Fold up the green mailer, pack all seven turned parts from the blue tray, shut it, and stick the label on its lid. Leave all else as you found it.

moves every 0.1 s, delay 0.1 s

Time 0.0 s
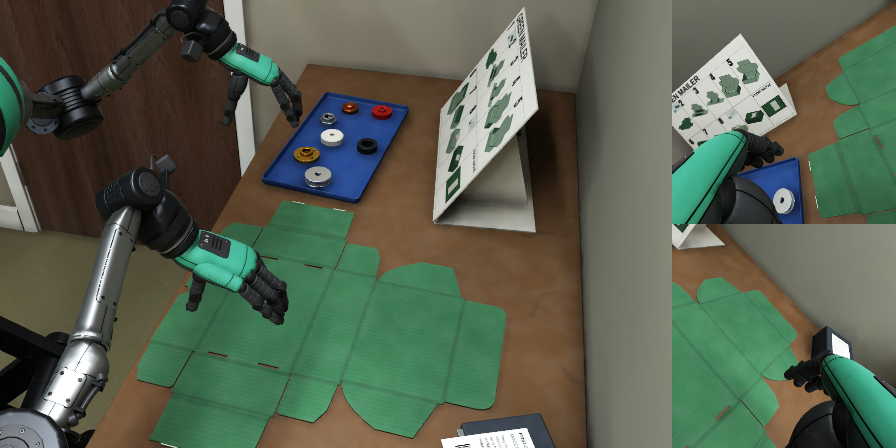C540 R466677419500600500600500500096t515488623i521606624m504606625r487607622l472604602e429646336 L467665518501600500400501500096t515512623i521394624m504394625r487393622l472396602e379669534

hold
R500496500e500490499 L499496500
R499488500e499473497 L499488500e497487502
R499478500500500499500e497458496 L499478500500500499500e496476503
R499473500e496453497 L499473500e496471503
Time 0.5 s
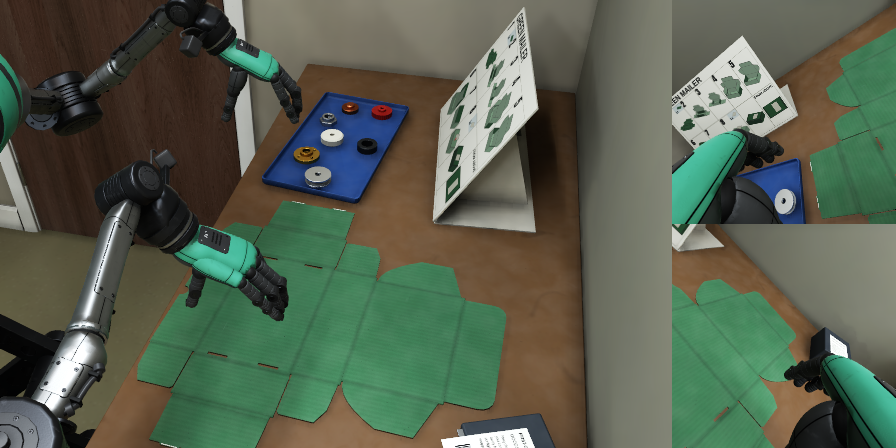C540 R466672419501600500600499500096t515488623i521606624m504606625r487607622l472604602e429637335 L467660518501600500400501500096t515512623i521394624m504394625r487393622l472396602e378664535

R499473499e495456498 L499474500e497470503
R500478499e495462499 L500478500e497472502
R501485499500500501500e495467499 L501484500e495476501
Re496476500 L501493500500500501500e495483500
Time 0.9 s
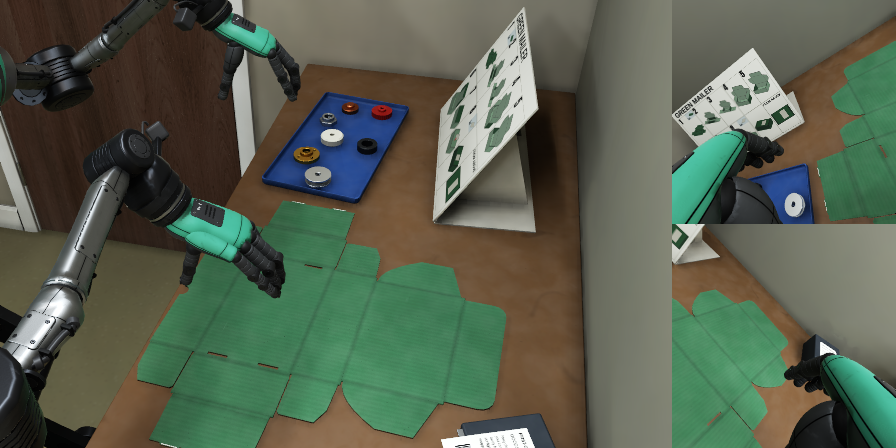C540 R466663419501600500600499500096t515488623i521606624m504606625r487607622l472604602e427620334 L467650518501600500400501501096t515512623i521394624m504394625r487393622l472396602e377652536

hold
R500501500
hold
hold
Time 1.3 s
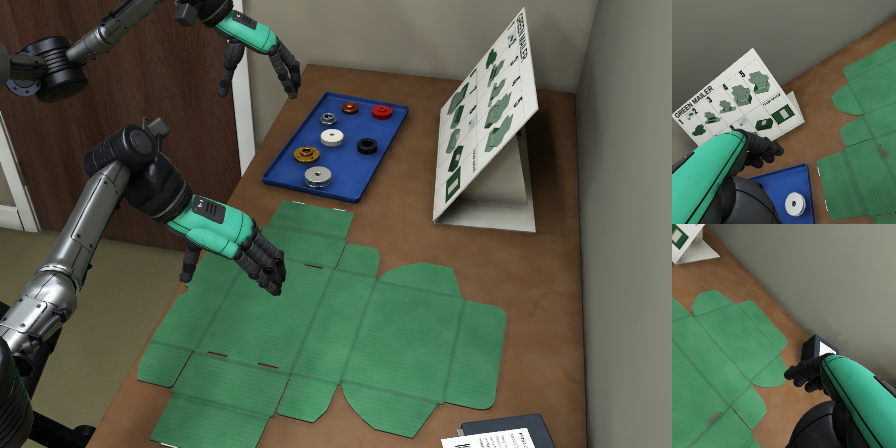C540 R466663419500600500600500500096t515488623i521606624m504606625r487607622l472604602e427618334 L467651518500600500400500501096t515512623i521394624m504394625r487393622l472396602e376651536

hold
B499502499
B497507497
B494514494
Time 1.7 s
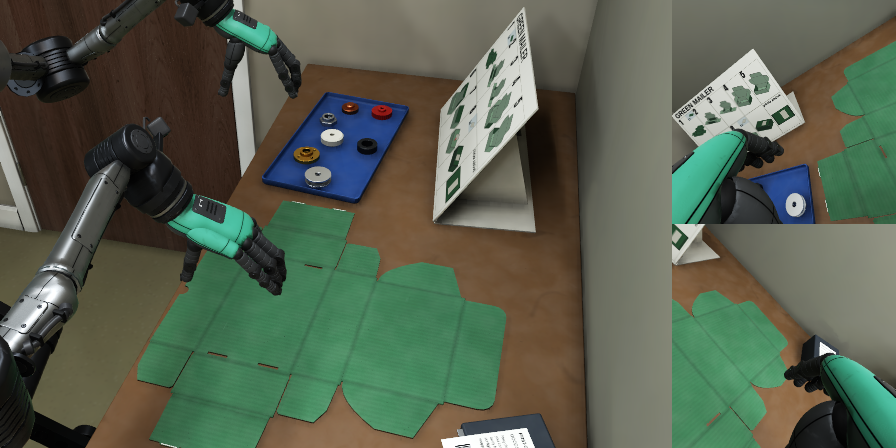C540 R466663419500600500600500499096t515488623i521606624m504606625r487607622l472604602e426618335 L467650518501600500400501501096t515512623i521394624m504394625r487393622l472396602e376651537

B491520491
B488526488
L499500502 B486531485
B485536483
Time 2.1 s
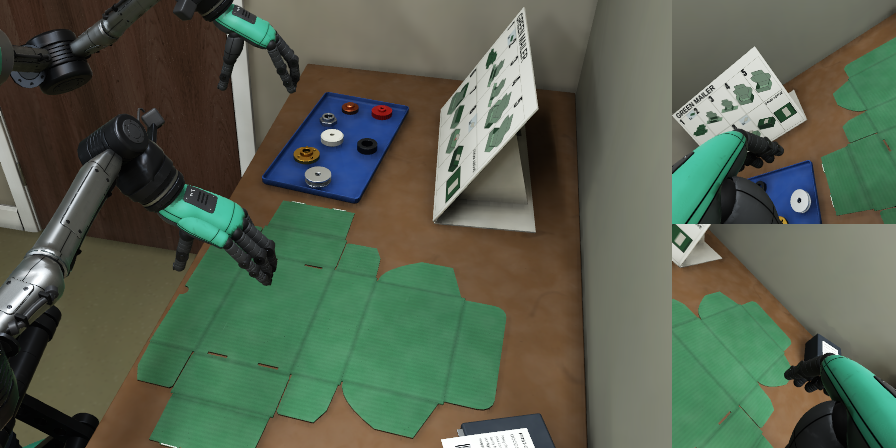C540 R461663426500600500600500496096t515488623i521606624m504606625r487607622l472604602e419618343 L466650525501600500400501504096t515512623i521394624m504394625r487393622l472396602e375651546

B483540482
B482544481
B480546479
B480547478
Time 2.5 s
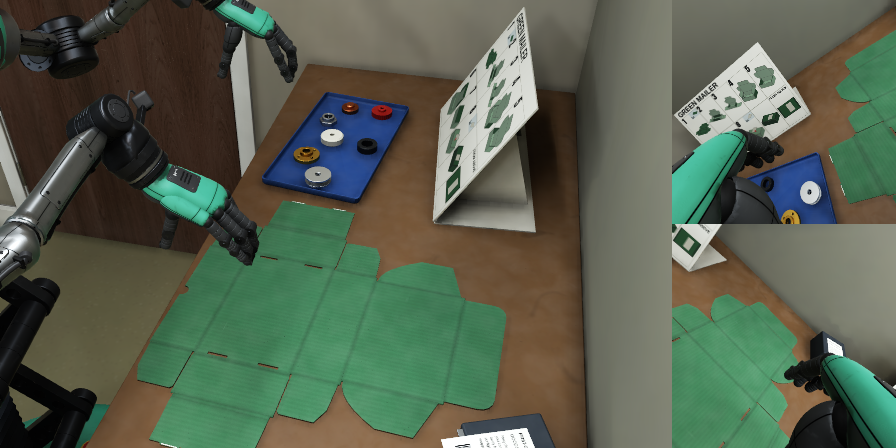C540 R455663437500600500600500491096t515488623i521606624m504606625r487607622l472604602e407617357 L465650536501600500400501510096t515512623i521394624m504394625r487393622l472396602e375651562

B479548478
B480547479
B480546479
B482544480
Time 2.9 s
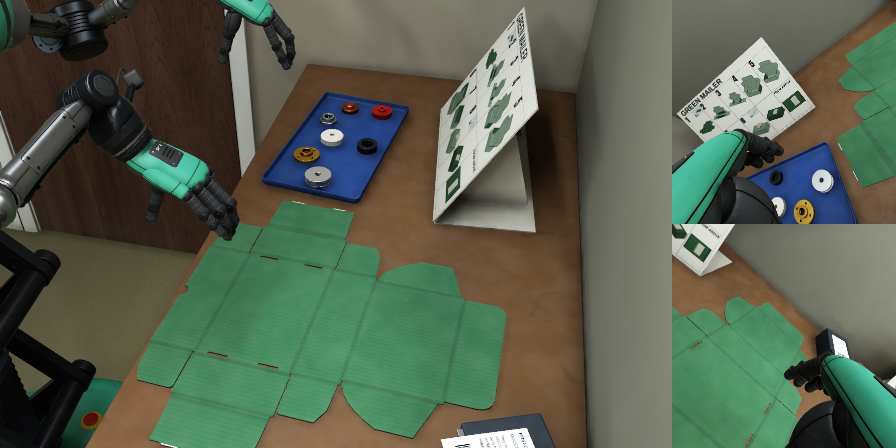C540 R447663450500600500599500485096t515488623i521606624m504606625r487607622l472604602e395617373 L463650548501600500401501516096t515512623i521394624m504394625r487393622l472396602e376651580

B483541481
B485536483
B486532486
B488527488
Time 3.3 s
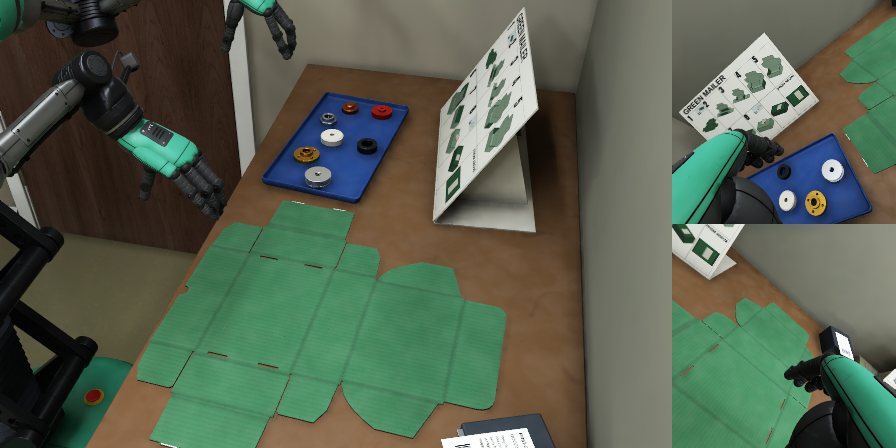C540 R442663461500600499598500480096t515488623i521606624m504606625r487607622l472604602e387617386 L463651558501600500402501521096t515512623i521394624m504394625r487393622l472396602e378651594

B491521491
B494514493
B496508496
hold
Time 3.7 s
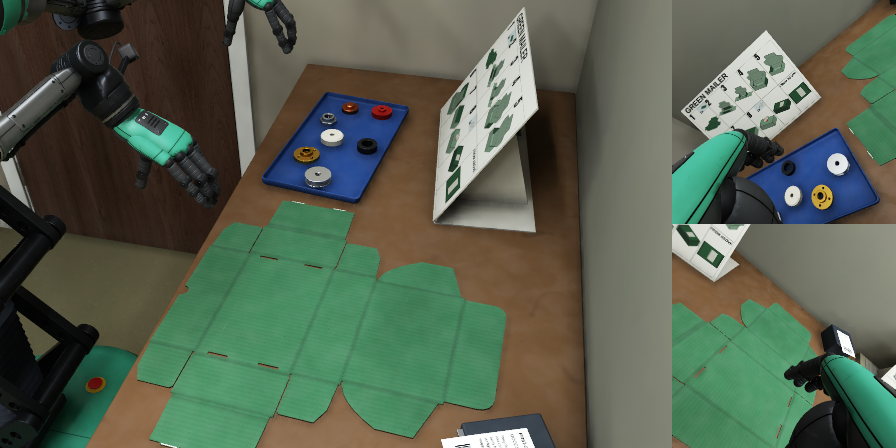C540 R440663466500600499597500478096t515488623i521606624m504606625r487607622l472604602e383617392 L463651563501600500403501523096t515512623i521394624m504394625r487393622l472396602e378651600

hold
hold
hold
hold
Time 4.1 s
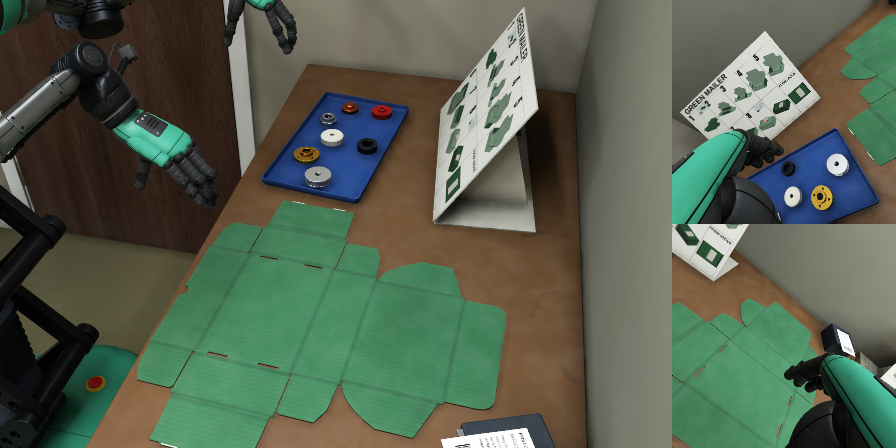C540 R440663465500600500597500478096t515488623i521606624m504606625r487607622l472604602e383617392 L463650562501600500403501523096t515512623i521394624m504394625r487393622l472396602e378651600

hold
R499501502502500501500
R498503506505501502500
R496506513511502505500
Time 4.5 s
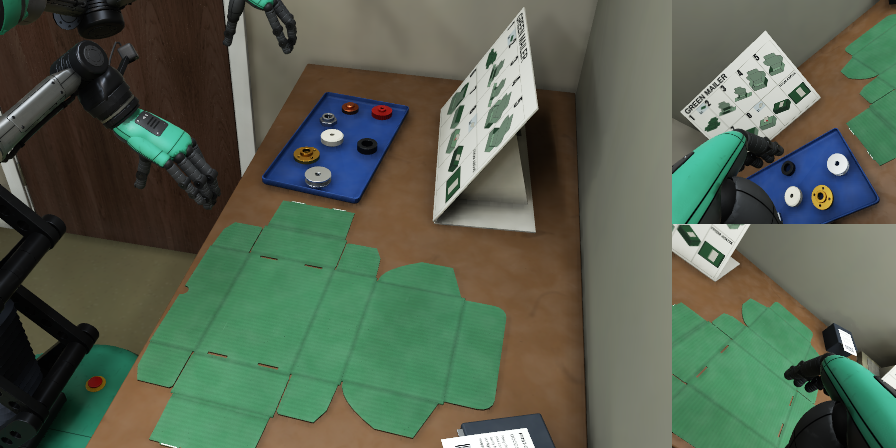C540 R440663467499600503597502477096t515488623i521606624m504606625r487607622l472604602e383618392 L463650562501600500403501523096t515512623i521394624m504394625r487393622l472396602e378651600

R493509522517503508500
R490511530523504511500e499514501
R488510537529506514500e498516501
R487506543534509517500e497520501
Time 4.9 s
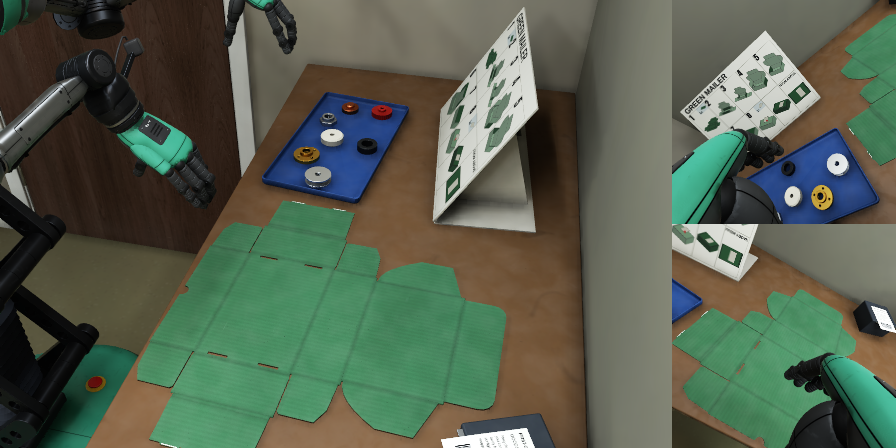C540 R436667479486593533594523476096t515488623i521606624m504606625r487607622l472604602e382624392 L463650562501600500403501523096t515512623i521394624m504394625r487393622l472396602e378651600

R486500546538512521500e495524501
R487495547542515525500e494526501
R489489546544518528500e492526501
R493484542545521532500e491526501
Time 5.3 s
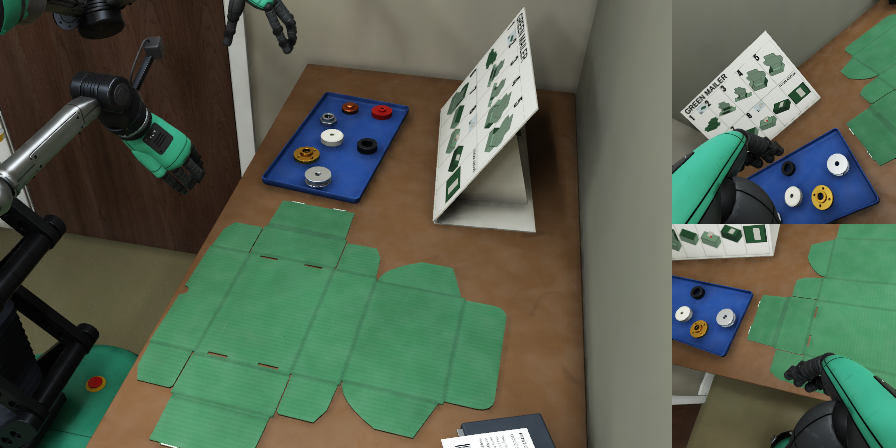C540 R430665500472553580574565484096t515488623i521606624m504606625r487607622l472604602e380634393 L463650562501600500403501523096t515512623i521394624m504394625r487393622l472396602e378651600

R500479536545524535500e490525501
R508480528545527539500e489525501
R517480518545529542500e488525501
R527483506545531545500e486524501
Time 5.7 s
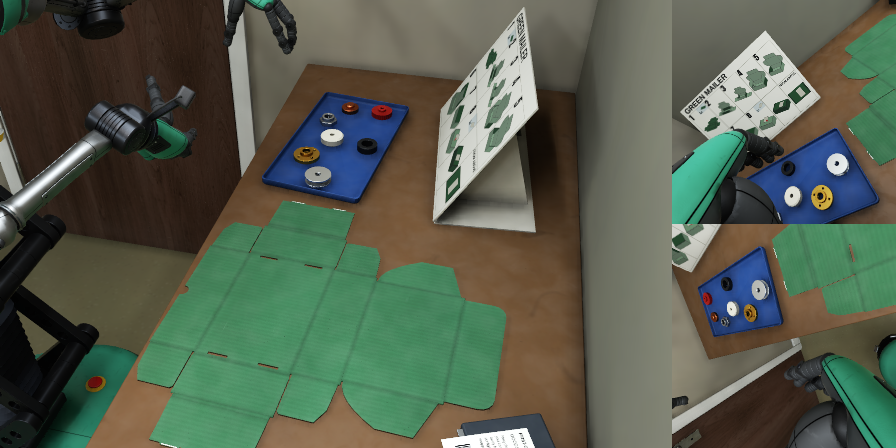C540 R434654513497483599529594517096t515488623i521606624m504606625r487607622l472604602e377644394 L463650562501600500403501523096t515512623i521394624m504394625r487393622l472396602e378651600

R537488492546533547500e486524502
R547494477547536549500e485523502
R555500461548538550500
R560503443551540549500
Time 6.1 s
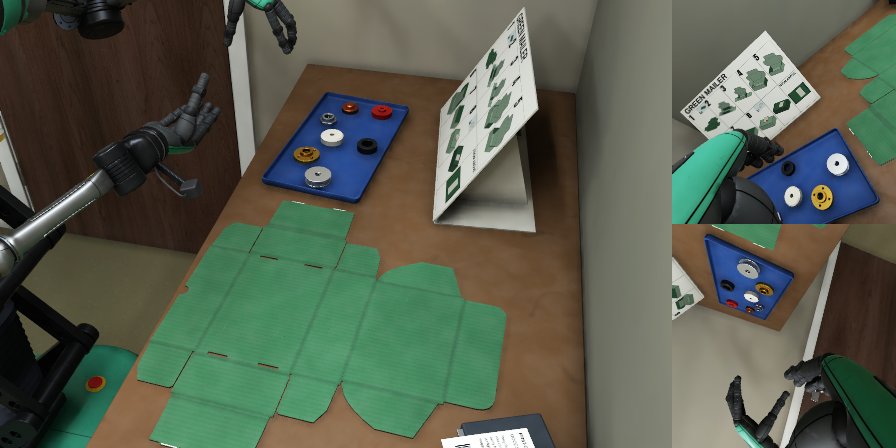C540 R455649504565450557492570571096t515488623i521606624m504606625r487607622l472604602e371653395 L463650562501600500403501523096t515512623i521394624m504394625r487393622l472396602e378651600

R562507424554542546500
R559512405557545544500e480526507
R549520392558546541500
R533529389557545537500
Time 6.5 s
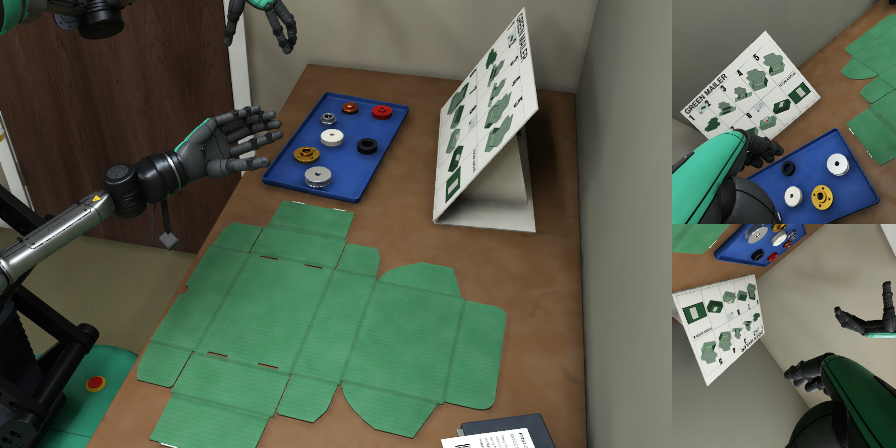C540 R480655465597492477523500597096t515488623i521606624m504606625r487607622l472604602e364661397 L463650562501600500403501523096t515512623i521394624m504394625r487393622l472396602e378651600

R515538394553542533500e480520508
R498545405550539530500e480519508
R485550418546537528500e481517508
R475551432542534526500e483514507
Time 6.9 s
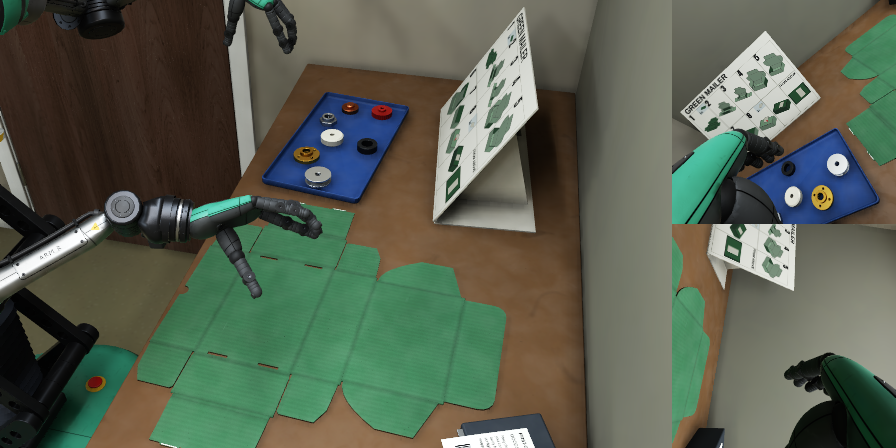C540 R480675424563559449577465553096t515488623i521606624m504606625r487607622l472604602e356669399 L463650562501600500403501523096t515512623i521394624m504394625r487393622l472396602e378651600

R469549446538531524500e484512506
R465545458535528522500e485511505
R465539468531524519500e486509504
R466532476526520517500e487507504
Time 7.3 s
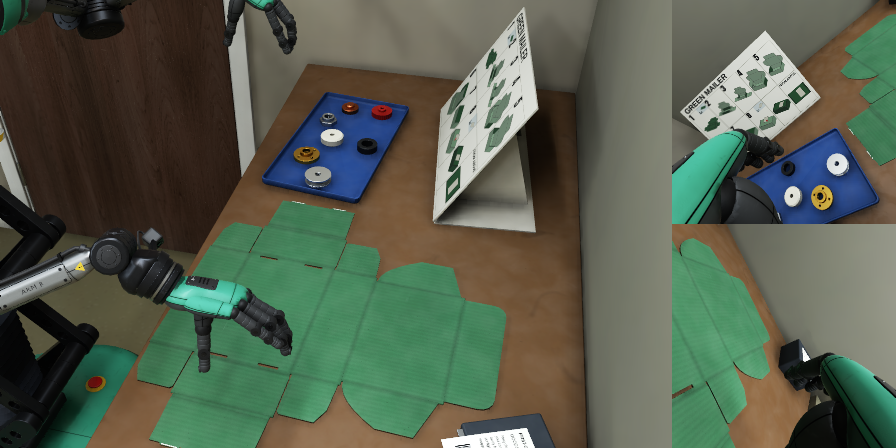C540 R465696406522594473597478503096t515488623i521606624m504606625r487607622l472604602e349673401 L463651562501600500403501523096t515512623i521394624m504394625r487393622l472396602e378651600

R470525483522517514500
R475519489517513512500
R481514493513510509500
R487508495508507506500
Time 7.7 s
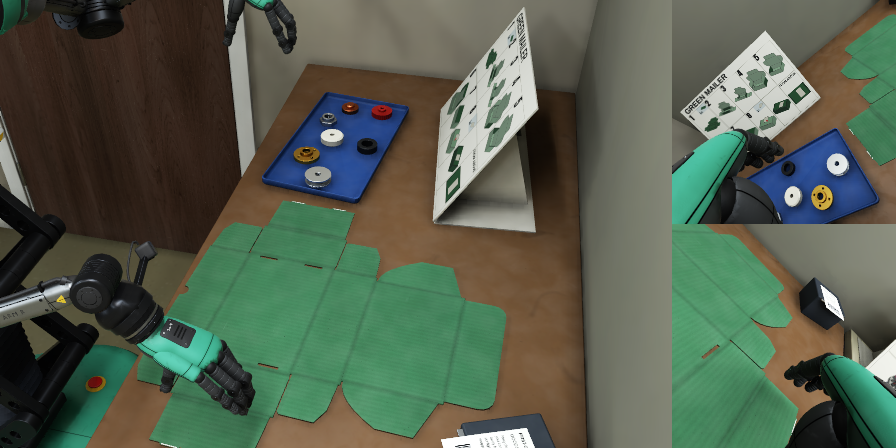C540 R454704402503600496598497480096t515488623i521606624m504606625r487607622l472604602e346675402 L463650562501600500403501523096t515512623i521394624m504394625r487393622l472396602e378651600

R493504498504503503500
R498501499
hold
hold
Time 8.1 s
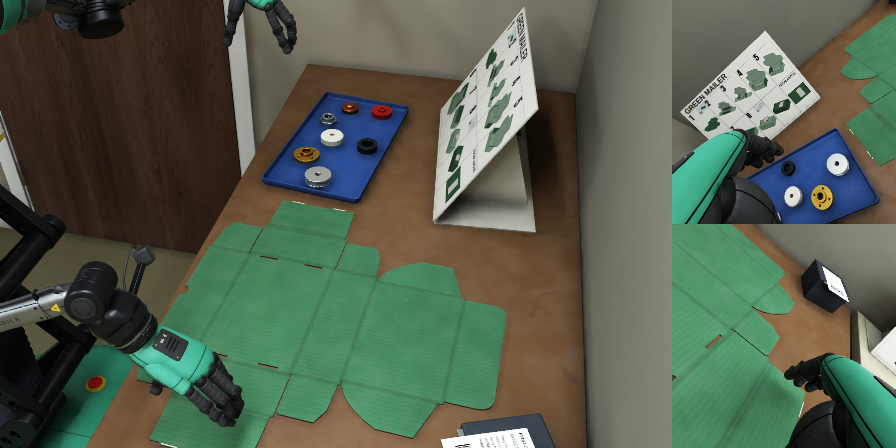C540 R452706402500600500597500478096t515488623i521606624m504606625r487607622l472604602e345675402 L463650562501600500403501523096t515512623i521394624m504394625r487393622l472396602e378651600

hold
Lt504498501i500498499
Lt531479502i501490496m500493499r500498499
Lt555449491i503474485m500482496r499488496l498496498
Lt553423471i505467477m500469489r497480491l494491493
Lt518413455i505473478m500464480r496469480l490485487
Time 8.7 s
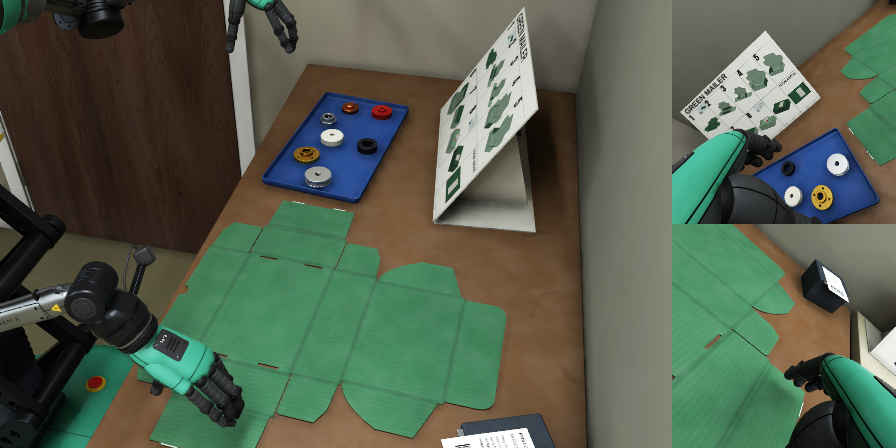C540 R452706401500600500597500478096t515488623i521606624m504606625r487607622l472604602e345675402 L463650562501600500403501523085t561479621i523377616m504380623r487385619l471394601e378651600

Lt488434461i503483483m500477485l491485485
Li501493492m500489491r498487489
Lt486487493i500497496m501495495r499494494
Lt491495498m501496496l498497496
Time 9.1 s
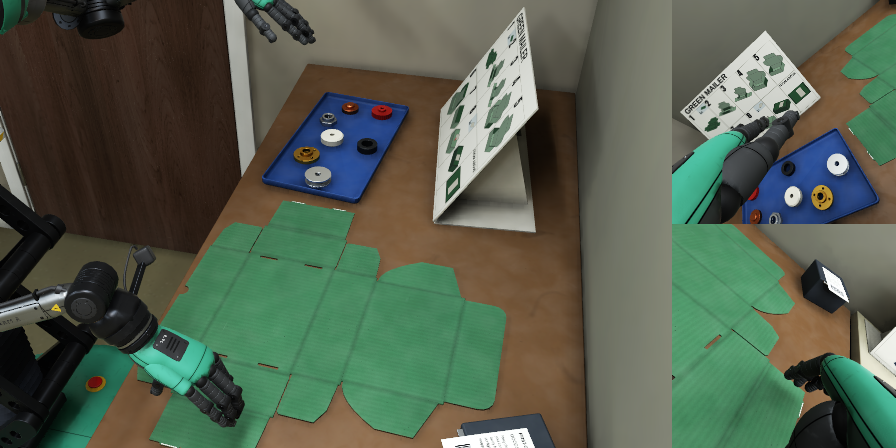C540 R452706401500600500597500478096t515488623i521606624m504606625r487607622l472604602e345675402 L463650562501600500403501523031t562400576i526358600m504350605r483358601l462380589e378651600

Rt503502501i500502499 Li500499499m500497497
Rt530521502i501510496m500507499r500502499 Li500499499
Rt555551491i503526485m500518496r499512496l498503498 Lt500499499
Rt554577471i505533477m500534487r497520491l494509493 Lt500499499i500499498
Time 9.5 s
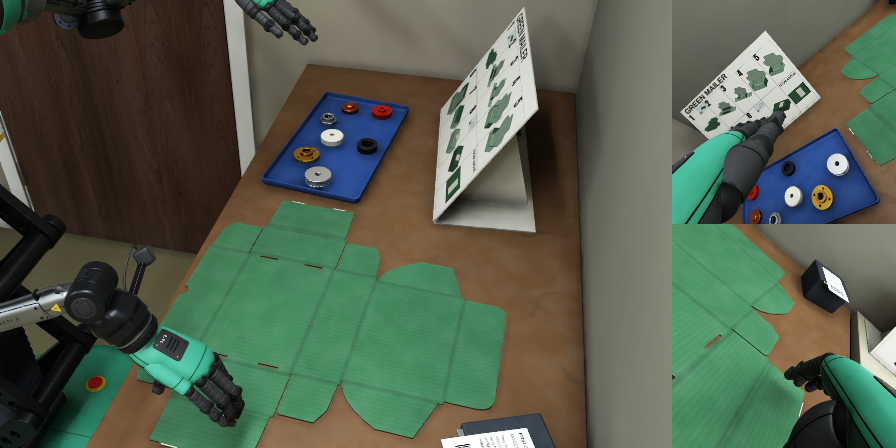C540 R452706401500600500597500478096t535499626i522611622m504611625r487608621l472605602e345675402 L463650562501600500403501523029t555397575i526358600m504347602r483355598l461380589e378651600

Rt519587454i505527478m500532484r496531480l490517486
Rt488566461i503517483m500525483r496524483l491516485 Li500498497
Ri501507492m501513489r498513489l494510489 Li500499499
Rt485513493m501507493r499505494 Li500499499
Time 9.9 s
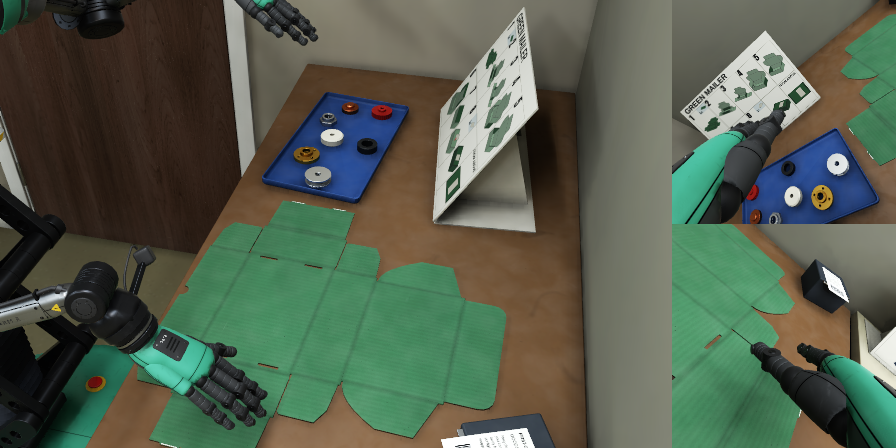C540 R452706401500600500597500478036t568595579i527642599m504649606r483642601l462620590e345675402 L463650562501600500403501523028t556396574i526360601m504347602r483355598l461380589e378651600

Rt491505499l498503496 Li500499499
R500501500i500501499m500501499l499503497 L502508494i500499498
R500503500i500501499r500501499 L508525482500501500500i501498497
R500505500t499501499i500501498l500502497 L513539471500502500500
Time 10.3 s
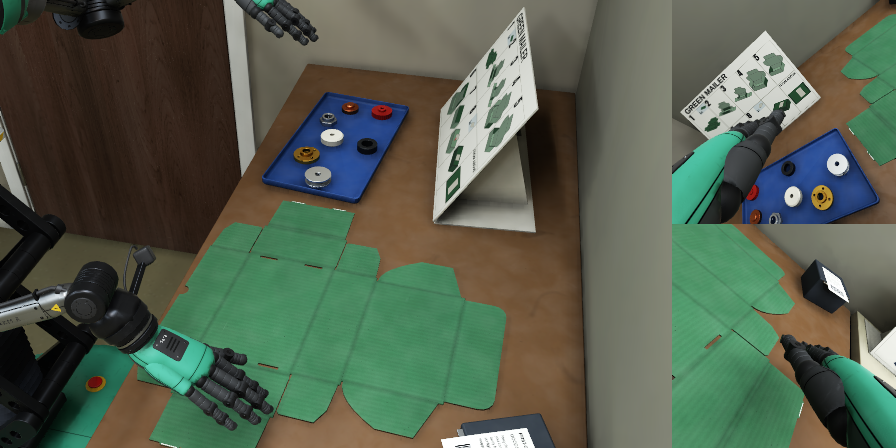C540 R452706401500600500597500478029t556603576i526641600m505654602r482644598l460622587e345675402 L464653560501600500403501523028t556396574i526359601m504347602r483355598l461380589e378652599

R500506500t500501498i500502497l500502498 L514544467500502500500
R500506500t501500499l500500499 L514544466500502500500i500497496
R500505500t500500499 L514545467500502500500
R500505500 L514544467500502499500
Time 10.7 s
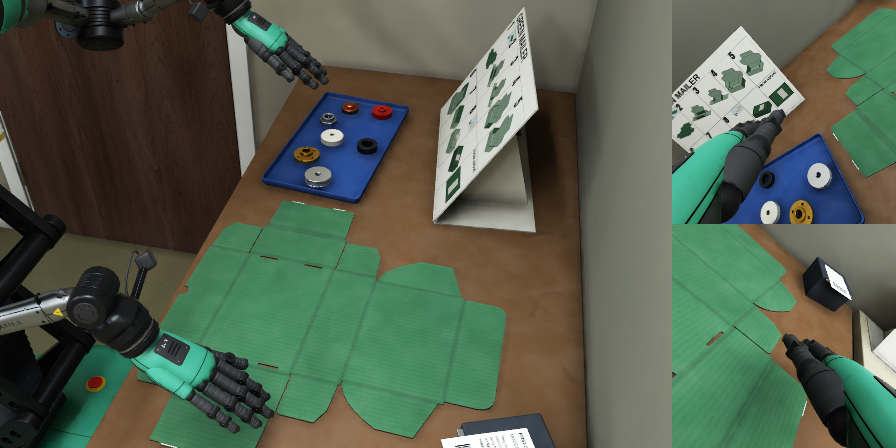C540 R452708401500600500597500478030t556604575i526643597m505654602r482645597l460623585e345675402 L470670547500600500403500526028t556396574i526360601m504347602r483355598l460380589e381658592

R499506500 L514545467500502499500
R499506500 L515545466500502499500
R500506500500501500500 L515545466500503499500
R500506500 L514544466
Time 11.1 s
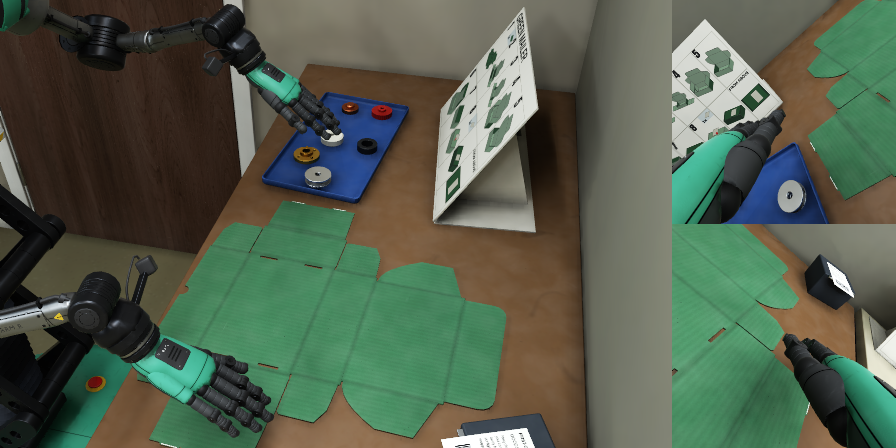C540 R452711401500600500597500478030t555604574i526643597m505654602r482645597l460623585e344676403 L476689534499600500404499528028t556396574i526360601m504347602r483355598l460380589e384665583

R500506500 L514545467500502499500
R500505500 L514544467499502499500
R500505500 L514544467499502499500
R500504500 L512536473500502499500
